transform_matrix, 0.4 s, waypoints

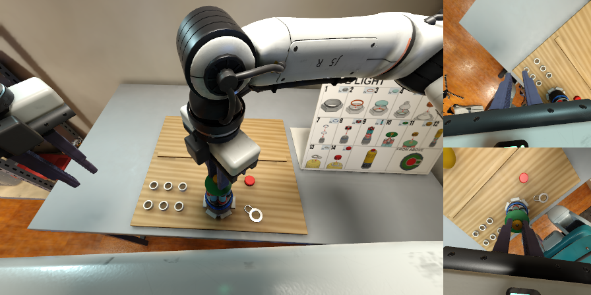R 300 -1 985, 0 0 -100, -81 -58 0, 23. L 299 265 1025, 0 0 -100, 78 -63 0, 25. Base. Head -2 55. Camera 142 -3 1322, 57 -2 -82, -4 -100 0
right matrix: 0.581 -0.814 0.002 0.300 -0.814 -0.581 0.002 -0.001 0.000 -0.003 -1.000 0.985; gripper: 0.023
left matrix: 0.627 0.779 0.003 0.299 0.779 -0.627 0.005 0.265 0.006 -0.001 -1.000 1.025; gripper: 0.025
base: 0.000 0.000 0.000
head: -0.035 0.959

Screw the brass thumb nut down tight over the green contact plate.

right matrix: -0.201 -0.980 0.004 0.300 -0.980 0.201 0.003 -0.001 -0.004 -0.004 -1.000 0.985; gripper: 0.012
head: -0.033 0.958
